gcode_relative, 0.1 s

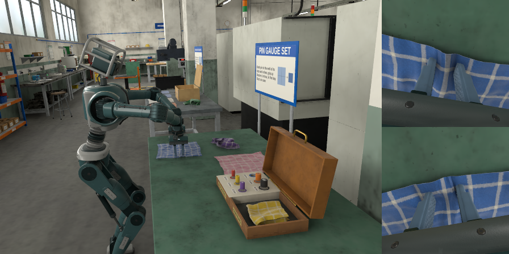R 431 -130 14, 0 1 -100, -100 6 0, 31. L 449 104 14, 1 1 -100, 100 -6 1, 27. Base. Camera 260 -1810 634, 14 96 -26, 99 -16 -5

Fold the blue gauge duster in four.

T1 G91 G1 X-0.4 Y-0.2 Z0.0 A0.0 B0.0 C0.0 S22.0
T2 G91 G1 X0.0 Y0.0 Z0.0 A0.0 B0.0 C0.0 S19.5
